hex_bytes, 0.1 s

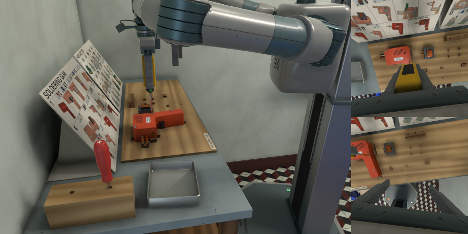R 1 255 1122, 0 100 0, 13 0 99, 128. L -104 291 911, -1 100 0, -15 0 99, 42. Base. Camera 475, -1 43 90, 100 3 0

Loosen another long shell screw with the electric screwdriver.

8047FF8028008008000008028017F7800800800BF7800800800
